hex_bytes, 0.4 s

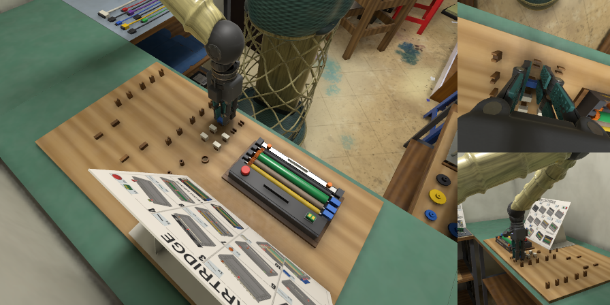R -5 539 467, 0 100 0, 77 0 -63, 21. Camera 585, 1 85 52, 100 -1 0

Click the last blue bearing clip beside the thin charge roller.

8028086DB800800800FFF
